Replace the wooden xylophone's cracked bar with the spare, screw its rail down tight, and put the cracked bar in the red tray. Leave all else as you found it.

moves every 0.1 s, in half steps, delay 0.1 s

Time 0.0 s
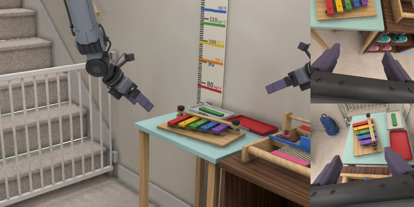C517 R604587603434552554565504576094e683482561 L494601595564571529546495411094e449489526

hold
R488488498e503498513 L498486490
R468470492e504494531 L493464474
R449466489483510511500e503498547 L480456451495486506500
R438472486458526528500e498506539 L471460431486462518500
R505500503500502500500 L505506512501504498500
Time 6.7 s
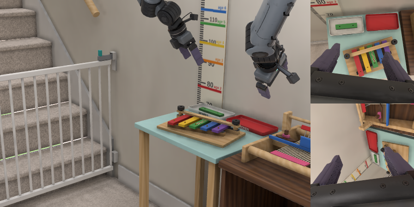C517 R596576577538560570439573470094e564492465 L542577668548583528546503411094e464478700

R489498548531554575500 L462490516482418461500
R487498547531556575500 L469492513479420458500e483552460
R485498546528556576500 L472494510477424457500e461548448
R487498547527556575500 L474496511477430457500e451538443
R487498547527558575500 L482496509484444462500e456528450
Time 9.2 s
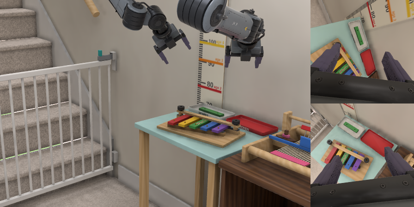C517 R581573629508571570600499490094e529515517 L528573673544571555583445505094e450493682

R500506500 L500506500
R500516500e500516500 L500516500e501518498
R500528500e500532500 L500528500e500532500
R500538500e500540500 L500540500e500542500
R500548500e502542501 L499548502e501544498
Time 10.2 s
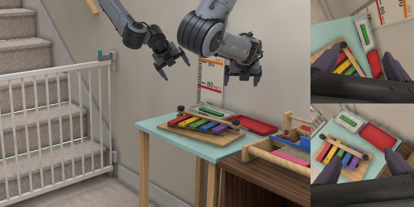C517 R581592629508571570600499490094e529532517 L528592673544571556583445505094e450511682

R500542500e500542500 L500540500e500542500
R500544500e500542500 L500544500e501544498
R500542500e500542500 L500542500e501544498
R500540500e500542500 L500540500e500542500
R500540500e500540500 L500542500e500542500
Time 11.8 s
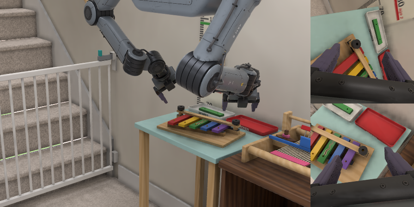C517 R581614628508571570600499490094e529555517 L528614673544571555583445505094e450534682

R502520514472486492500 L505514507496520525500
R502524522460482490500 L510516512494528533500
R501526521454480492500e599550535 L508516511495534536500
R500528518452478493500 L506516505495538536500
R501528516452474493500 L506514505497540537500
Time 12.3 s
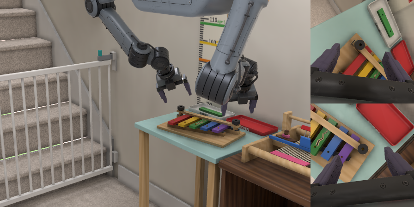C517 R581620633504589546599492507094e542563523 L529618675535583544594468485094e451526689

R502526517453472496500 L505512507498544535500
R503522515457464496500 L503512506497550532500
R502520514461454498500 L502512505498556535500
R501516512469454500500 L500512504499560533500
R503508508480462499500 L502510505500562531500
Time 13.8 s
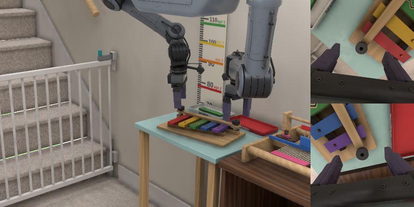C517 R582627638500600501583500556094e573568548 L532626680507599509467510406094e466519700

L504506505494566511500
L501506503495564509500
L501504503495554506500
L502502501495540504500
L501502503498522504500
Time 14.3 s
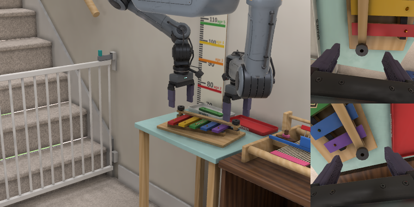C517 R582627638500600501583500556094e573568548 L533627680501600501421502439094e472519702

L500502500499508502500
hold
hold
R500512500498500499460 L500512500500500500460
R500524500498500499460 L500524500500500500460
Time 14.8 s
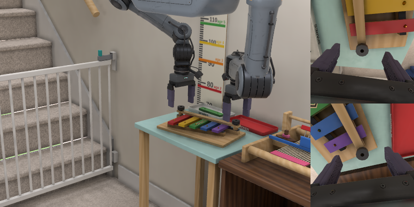C517 R582628638500600501583500556094e573568548 L533628681500600500417500444094e473519702

R500526500498500499460 L500526500500500500460
R500522500 L500522500
R500512500500500500460 L500514500
R498504499500500500460 L500504500500500500460
R500502500500500500460 L500500500500500500460
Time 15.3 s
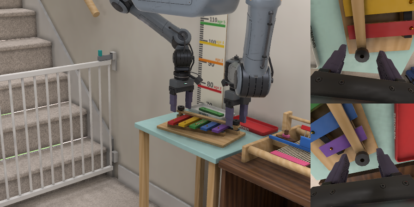C517 R582633638500600499583500556054e572567550 L533633680500600500417500444062e474522701

R502500501500492500460 L502498501500492500460
R502500501500454500468 L502500501500454500460
R500500500500414500500 L500500500500416500500
R500498500499394502500 L500500500500398500500
R500498500499392502500 L500500500500396500500
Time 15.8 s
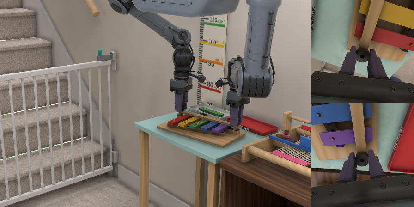C517 R582633638500600499551500586028e572568549 L533633680500600500448500415028e473523700

R500500500500392500500 L500500500500396500500
R500500500500392500500 L502500501500396500500
R500500500499392502500 L502500501500396500500
R500500500499392502500 L502500501500396500500
R500500500500392500500e515496515 L502500501501396498500
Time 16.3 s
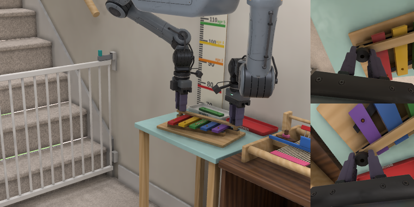C517 R582633638500600499451501587028e575567549 L533633680500600500544500410028e471526698

R500500500500392500500 L502500501501396498500
R502500501500392500500 L500500500500394500500e495508493
R502500501499392502500 L500500500500394500500
R502500501499394502500 L500500500500396500500
R502498501500394500500 L500500500500396500500
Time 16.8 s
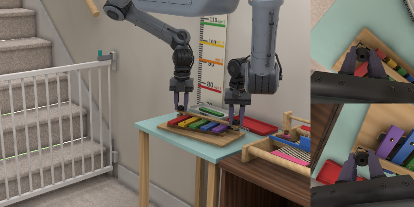C517 R582633637500600499400500501028e579566553 L533633680500600500599500489028e468529695

R501498503500392500500e538486531 L499500502500396500500
R501498503499392502500 L499500502500396500500
R502500501499392502500e526490520 L499500502500396500500
R502500501500392500500e506498505 L500500500500396500500
R500500500500394500500e497500501 L500500500500396500500
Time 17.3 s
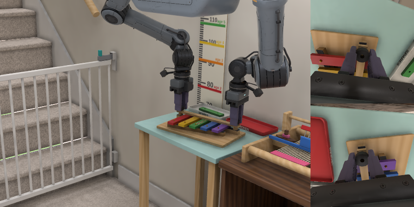C517 R582633638500600500448500414028e588563560 L533633681500600500563500577028e466532692

R500500500500394500500e497500501 L500500500500396500500
R500500500500392500500e497500501 L500500500500396500500
R501500498500392500500e498500499 L500500500500396500500
R501500498500392500500e498500499 L500500500500396500500
R501500498500390500500e497498501 L500500500500396500500
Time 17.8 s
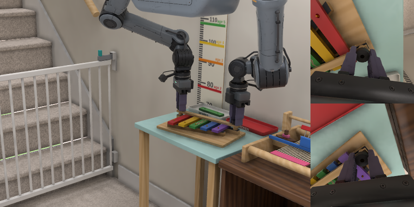C517 R582633638500600500546500411028e587563560 L533633681500600500470500595028e464536688

R501500498499390502500e497500501 L498500499500396500500
R501500498499392502500e497500501 L500500500500396500500
R501500498500392500500e498500499 L500500500500394500500
R501500498500400500500e498500499 L500500500500402500500
R501500498500438500500 L500500500500440500500
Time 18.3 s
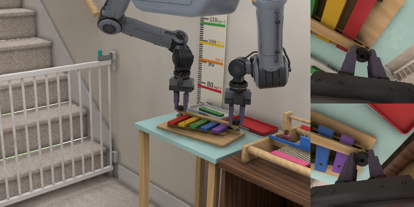C517 R582633638500600500600500495028e587563560 L533633681500600500403500526028e462541683

R501500498500478500500
hold
hold
R501500498500502500510 L500500500500500500510
hold
hold
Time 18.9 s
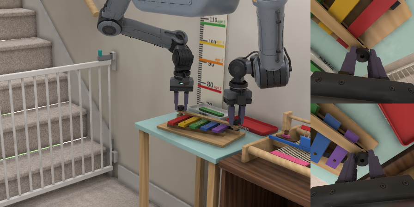C517 R582633638500600500599500513028e588563560 L533633681500600500400500509028e462542681

hold
hold
hold
R499500502500522500500 L501500498500526500500
R499500502500564500500e467512481 L501500498500572500500
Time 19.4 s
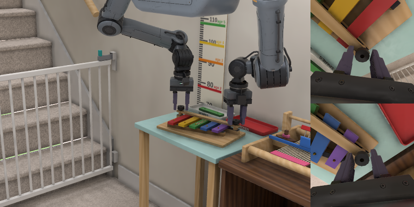C517 R582633638500600500599500511038e588563560 L533633681500600500401500512038e462542681

R497500501500592500500 L500500500500604500500
R498500499500602500500 L497500501500614500500
R502498501500602500500 L500500500500614500500
R500498500500602500500 L502498501500612500500
R500500500501602498500 L500500500500614500500
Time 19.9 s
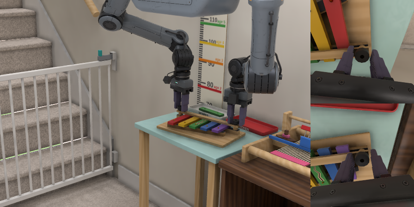C517 R582633638499600499563500423038e578566553 L533633681500600500465500594038e464537687

R501500498501600498500 L500500500500614500500
R501500498501600498500 L500500500499614502500
R500500500500600500500 L500500500500614500500
R499500502500600500500 L500500500500614500500
R499500502498600499500 L498500499500614500500e510480519
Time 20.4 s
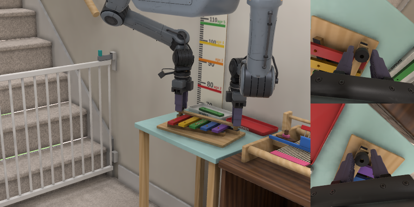C517 R582633637499600500481500402038e575567549 L533633681500600500559500581038e465534691

R500500500498600499500 L500498500500614500500
R500500500501600498500 L502498501500614500500
R498500499501600498500 L501500498500614500500
R501500498500600500500 L500500500500612500500
R500500500500600500500 L499500502500612500500
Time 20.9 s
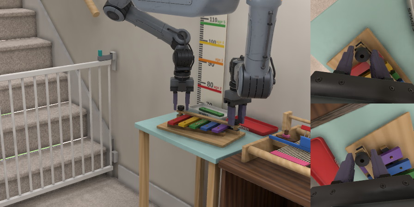C517 R582633637500600500408500460038e573568548 L533633680500600500599500485038e468529695

R499500502498600499500 L499500502500614500500
R500500500498602499500 L500500500500614500500
R502498501500602500500 L502500501500614500500
R502500501500600500500 L500500500500614500500
R500500500498600499500e488494523 L500500500498614499500
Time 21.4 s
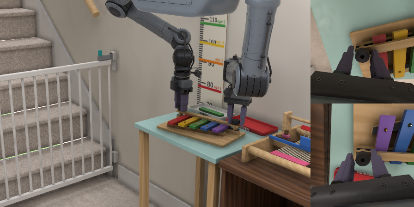C517 R582633638499600500416499554038e571567550 L533633681500600500532500405038e471526698

R498500499498600499500 L500500500498614499500
R500500500500600500500 L500500500500614500500
R500500500500576500500e496498507 L501500498500588500500
R500500500498536499500 L501500498500542500500
R501500498 L500500500
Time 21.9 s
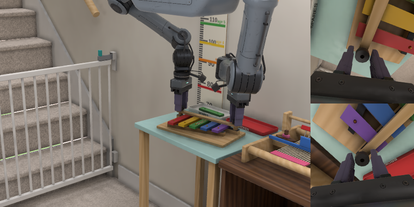C517 R582633638499600500483500599038e567566555 L533633681500600500443500418038e473523700

hold
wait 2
R500500500500500500462 L500500500500500500462
R500500500
hold
hold
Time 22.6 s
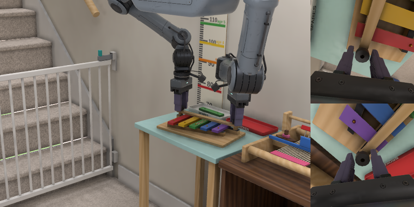C517 R582633637499600500484500599038e568566555 L533633681500600500441500419038e473523700

hold
hold
R501500498500492500500 L500500500500492500500
R500500500500454500500 L500500500500454500500
R500500500500414500500 L500500500500414500500
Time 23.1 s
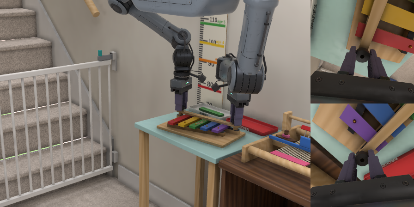C517 R582633638499600500469500595028e568566554 L533633680500600500455500411029e472523700

R500500500500394500500 L500500500500396500500
R501500498502390501500 L500500500500392500500
R501500498502390501500 L500500500500390500500
R501500498500390500500 L500500500500390500500e496506495
R501500498500392500500 L500500500500392500500
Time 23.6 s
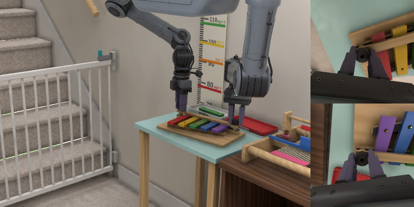C517 R582633638500600500406500533028e571567549 L533633680500600500544500410029e470526698

R501500498500392500500 L500500500500392500500
R501500498500390500500 L500500500500392500500
R501500498500390500500 L500500500500392500500
R501500498500390500500 L500500500500392500500
R503500499500392500500 L500500500500392500500
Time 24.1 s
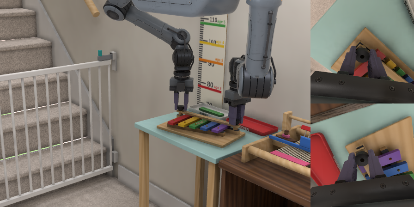C517 R582633638500600500431500428028e574568548 L533633680500600500600500502029e468529695

R503500499500392500500 L500500500500392500500
R503500499500390500500 L500500500500392500500
R503500499500390500500 L500500500500392500500
R502500501500390500500 L500500500500392500500
R502500501502390501500 L500500500500392500500
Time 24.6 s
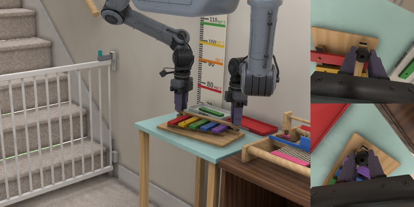C517 R582632637500600500517500401028e576567551 L533633680500600500558500581029e466533692

R502500501502390501500e519494516 L500500500500390500500
R502500501500392500500 L500500500500390500500
R502500501500392500500 L500500500500392500500
R502500501502390501500 L500500500500392500500e495512488
R502500501502390501500e532490517 L500500500500392500500
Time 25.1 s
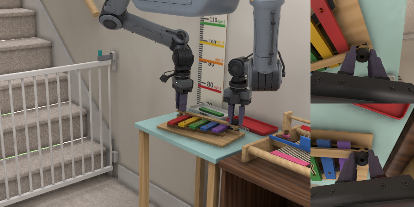C517 R582632637500600500597500474028e584564558 L533633680500600500450500586029e464537687

R502500501500390500500e520494510 L500500500500392500500
R502500501500392500500e520494510 L500500500500392500500
R502500501502392501500 L500500500500392500500
R502500501502398501500 L500500500500400500500
R502500501500438500500 L500500500500438500500
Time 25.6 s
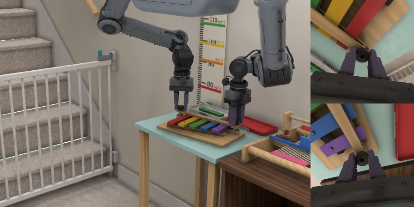C517 R582632637499600500578500562028e590562561 L533633680500600500401500512029e462541683

R502500501500480500500 L500500500500478500500
hold
hold
R503500499500500500510 L500500500500500500510
L500500500500500500509
hold
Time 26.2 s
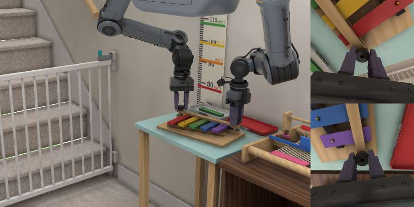C517 R582632637499600500566501576028e595560563 L533632680500600500400500493029e462543681

hold
hold
hold
R499500502500508500500 L500500500500508500500
R499500502501544498500 L502500501500550500500
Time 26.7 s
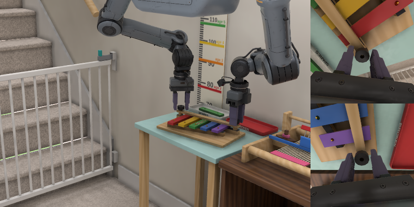C517 R582632637499600500566500575038e595560563 L533633680500600500400500494038e462542681

R499500502499584497500e457518482 L500500500500594500500
R498500499500600500500 L500500500500612500500
R496500498500604500500 L497500501500614500500
R501500498501604498500 L500500500500614500500
R500500500501604498500 L500498500500616500500
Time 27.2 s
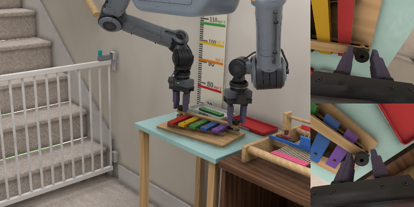C517 R582632637500600500600500492038e583565557 L533633681500600500443500582038e463538687

R500500500500604500500 L500498500500616500500
R499500502500602500500 L500500500500614500500
R500500500501602498500 L500500500500614500500
R501500498501602498500 L503500499500616500500
R500500500501604498500 L501500498500616500500
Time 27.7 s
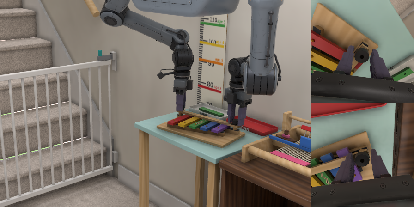C517 R582632637500600500555500417038e578567552 L533632681500600500538500593038e465534690

R500500500501604498500 L500500500500616500500
R500500500500602500500 L499500502500616500500
R500502500500602500500 L500500500500614500500
R499500502501602498500 L500500500500614500500
R500500500501602498500 L500500500500616500500
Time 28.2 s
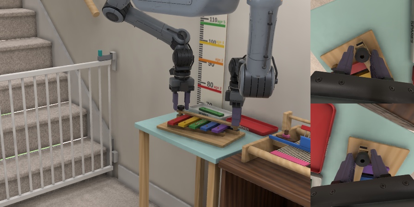C517 R582633638500600500451500413038e574568548 L533633680500600500600500496038e468530695

R501500498500604500500 L500500500500616500500e512482515
R500500500500604500500 L499500502500614500500
R499500502500602500500 L501498503500614500500
R500500500500602500500 L500500500500616500500
R501500498501604498500 L501500498500616500500
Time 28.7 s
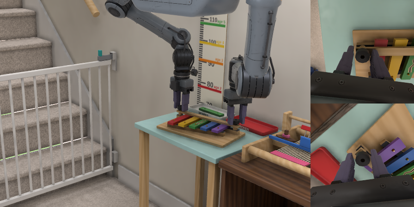C517 R582633637500600500401500484038e572567548 L533632681500600500551500414038e470526698

R500500500501604498500 L500500500500614500500
R501500503500604500500e488496523 L500500500500616500500
R499500502500602500500 L500500500500616500500
R500500500500602500500 L499498502500614500500
R501500498498596499500 L500500500500606500500
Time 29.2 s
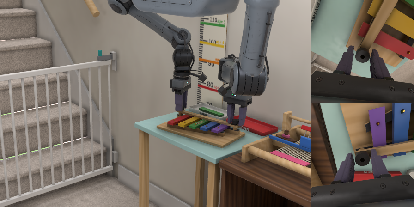C517 R582633637500600500441500581038e569567553 L533632681500600500437500422038e473522701

R500500500498560499500 L500500500500566500500
L500500500500524500500
hold
L501500498
R500500500500500500462 L502500501500498500462
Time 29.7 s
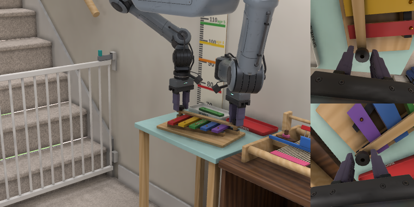C517 R582633637500600500465501594038e568566555 L533633680500600500417500444038e474522701

hold
L500500500
hold
R500500500
hold
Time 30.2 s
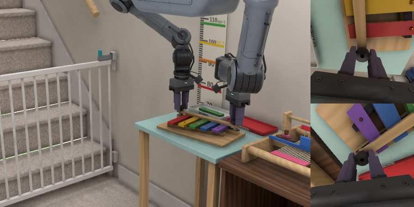C517 R582633637500600500465500594029e568566555 L533633681500600500417500444028e474522701

R500500500500492500500 L500500500500492500500
R500500500500456500500 L500500500500454500500
R500500500500420500500 L500500500500414500500
R500500500500404500500 L500500500500396500500
R500500500500400500500 L500500500500392500500
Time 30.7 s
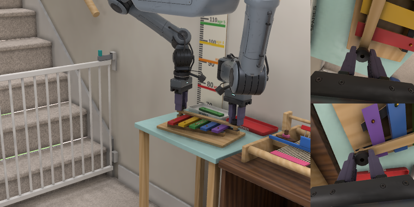C517 R582633638500600500424500565029e570567552 L533632680500600500459500409028e472523700

R501500498500400500500 L502500501500390500500
R501500498500400500500 L502500501500392500500
R501500498500398500500 L502500501500392500500e494506495
R503500499498398499500 L502500501500390500500
R503500499498400499500 L501500503500392500500
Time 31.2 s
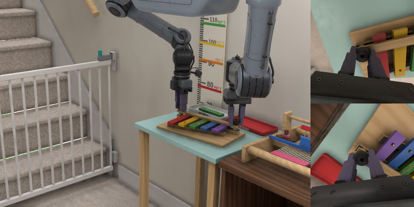C517 R582633638501600500403501474029e572567548 L533632680499600500558500418028e470526698

R503500499500400500500 L501500503501392498500
R503500499498400499500 L501500503501392498500
R504500497498400499500 L501500503500392500500
R505500498498398499500 L499500502500390500500
R504500500498398499500 L498500504500390500500
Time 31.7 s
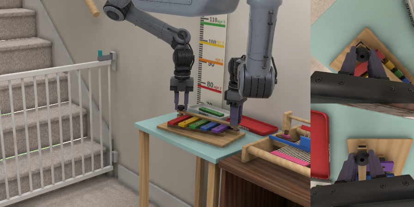C517 R582632637500600500457500410029e574567548 L533632680500600500600500498028e468529695

R504500500498400499500 L498500504500392500500
R504500500498400499500 L498500504502392501500
R504500500498400499500 L496500503502392501500
R504500500498400499500 L497500501502392501500e494510490
R504500500498400499500e514496516 L497500501500392500500
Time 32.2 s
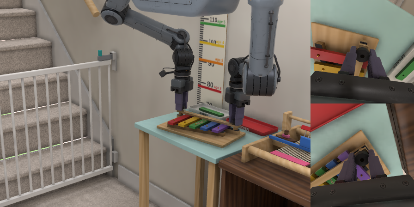C517 R582632637500600500549500413029e577567551 L534632680500600500552500585028e466533692

R504500500498400499500 L497500501500392500500
R503500499498400499500 L497500501499392502500
R503500499498400499500 L497500501499392502500
R502500501498398499500 L497500501500392500500
R502500501498398499500e531490523 L498500499500390500500
